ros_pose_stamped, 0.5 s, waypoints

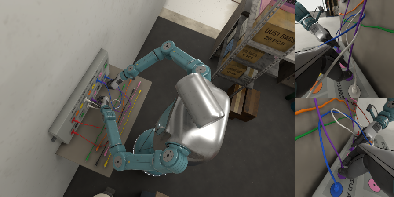R 580 -148 76, 79 0 -62, 0 100 -1, 2, tips 16 35 123, 17 60 125, 6 44 65. L 580 3 79, 79 0 -61, 0 100 0, 7, tips 15 -31 124, 15 -62 125, 7 -43 69. Base. Camera 224 421 1346, 3 -42 -91, -92 -37 14
right_pose: {position: {x: 0.5802, y: -0.1481, z: 0.0762}, orientation: {x: -0.003, y: 0.899, z: -0.003, w: 0.437}}
right_gripper: {position: 0.0021}
right_thumb: {thumb_x: 0.0164, thumb_y: 0.0349, thumb_z: 0.1234}
right_index: {index_x: 0.0167, index_y: 0.0599, index_z: 0.1251}
right_middle: {middle_x: 0.0062, middle_y: 0.0441, middle_z: 0.0646}
left_pose: {position: {x: 0.5802, y: 0.0029, z: 0.0793}, orientation: {x: -0.001, y: 0.897, z: -0.002, w: 0.442}}
left_gripper: {position: 0.0065}
left_thumb: {thumb_x: 0.0151, thumb_y: -0.0312, thumb_z: 0.1239}
left_index: {index_x: 0.0155, index_y: -0.0622, index_z: 0.1254}
left_middle: {middle_x: 0.0067, middle_y: -0.0433, middle_z: 0.0689}
base: {forward: 0.0000, left: 0.0000, turn_left: 0.000}

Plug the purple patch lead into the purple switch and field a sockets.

right_pose: {position: {x: 0.5801, y: -0.1471, z: 0.0752}, orientation: {x: -0.002, y: 0.899, z: -0.003, w: 0.437}}
right_gripper: {position: 0.0000}
right_thumb: {thumb_x: 0.0150, thumb_y: 0.0393, thumb_z: 0.1244}
right_index: {index_x: 0.0161, index_y: 0.0541, index_z: 0.1257}
right_middle: {middle_x: 0.0062, middle_y: 0.0438, middle_z: 0.0742}
left_pose: {position: {x: 0.5826, y: 0.0039, z: 0.0816}, orientation: {x: -0.002, y: 0.897, z: -0.002, w: 0.442}}
left_gripper: {position: 0.0000}
left_thumb: {thumb_x: 0.0151, thumb_y: -0.0353, thumb_z: 0.1239}
left_index: {index_x: 0.0166, index_y: -0.0550, index_z: 0.1255}
left_middle: {middle_x: 0.0066, middle_y: -0.0434, middle_z: 0.0742}
base: {forward: 0.0003, left: 0.0000, turn_left: 0.000}
